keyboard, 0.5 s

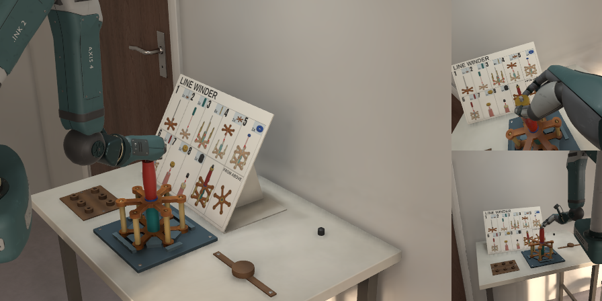R -191 563 1288, -12 57 82, 99 0 14, 13, tips 15 27 125, 16 67 125, 6 44 63. Camera 1538, -1 40 92, 100 3 0

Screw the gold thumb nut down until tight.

> w4 k18 q10 l5 z4 thumb -2 -15 3 index -1 13 3
